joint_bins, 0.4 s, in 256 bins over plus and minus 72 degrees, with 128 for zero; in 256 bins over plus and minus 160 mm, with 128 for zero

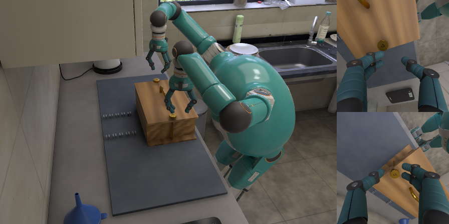R joints 151 79 -91 116 -52 95 105, 385 -178 191, 0 2 -100, -79 61 1, 38, tips 0 -28 146, 12 27 147, -12 27 147. L joints 128 76 -61 117 -57 107 -124, 377 179 192, 0 1 -100, -94 35 0, 37, tips 0 28 146, 12 -27 147, -12 -27 147. Torso joints 401. Base. Camera 658 1084 828, -21 -80 -57, -97 24 2

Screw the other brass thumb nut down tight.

137 137 126 129 133 136 124 76 128 128 128 128 128 128 128 128 128 131 137 133 128 136 135 125 76 128 128 128 128 128 128 128 128 128 127 128 128 128
